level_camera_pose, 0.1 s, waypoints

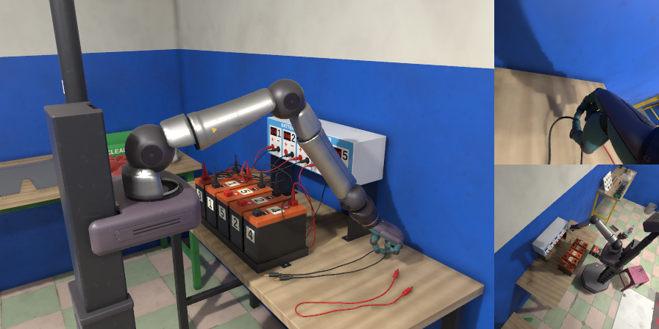R 406 652 1064, 3 100 7, 100 -3 -8, 0, tips 17 39 107, 19 51 108, 7 45 63, -10 41 57, -22 41 51. Base. Camera 1502, -1 32 95, 100 2 0
R602663516503600507600497492000t500500500i500500500m500500500r500500500l500500500 B500500500

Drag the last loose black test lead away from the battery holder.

R607643512509599508600491496000t502512493i503488492r500502499l501499501 B500499500
